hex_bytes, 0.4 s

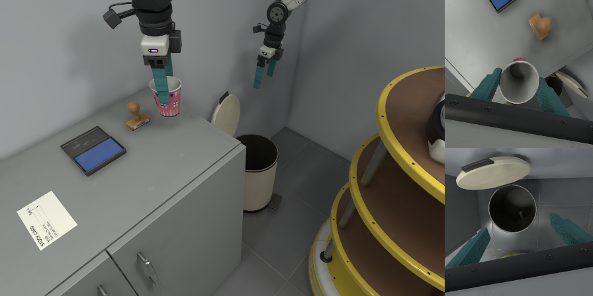R 150 631 1002, -13 99 -1, 52 8 85, 110. L -142 382 577, -4 100 7, 1 -7 100, 62. Camera 1328, -2 71 70, 100 2 0

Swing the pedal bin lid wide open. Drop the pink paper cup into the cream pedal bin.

6DE98A6E17416F47D6000643C2E92E7758397C8715
